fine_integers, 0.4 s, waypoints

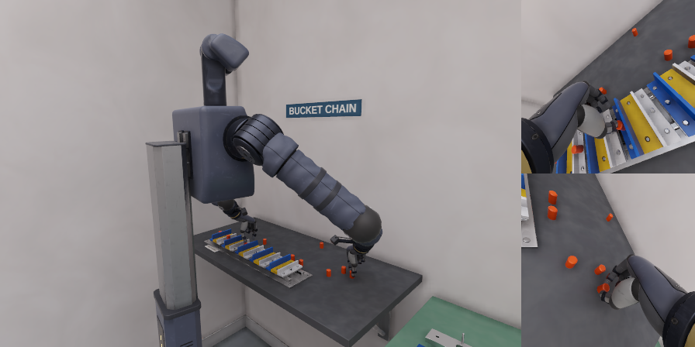R 529 -134 27, 2 2 -100, 56 83 3, 5, tips 15 32 124, 17 59 126, 6 44 67, -10 40 60, -21 40 54. L 303 281 73, 3 -1 -100, -98 -19 -3, 16, tips 14 -25 124, 15 -69 125, 7 -43 74, -10 -40 66, -21 -39 59. Base. Camera -323 -890 617, 50 85 -18, 86 -51 -2
52882,-13366,2689,9237,29926,403,453,1478,3167,12400,1666,5879,12575,614,4361,6747,-988,3978,5958,-2129,3989,5400,30293,28091,7326,-24111,19961,-404,1623,1422,-2487,12424,1512,-6912,12542,671,-4308,7397,-993,-3980,6566,-2102,-3869,5930,0,0,0

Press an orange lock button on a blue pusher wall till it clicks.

52983,-13311,2619,9244,29938,386,0,1694,4746,11914,1891,4333,11997,615,4361,6425,-993,4035,5781,-2132,4098,5184,30104,28396,5853,-24125,19817,-335,1695,1533,-2424,12473,1565,-6840,12536,667,-4319,7422,-996,-3980,6588,-2070,-3873,5937,21,1,-1
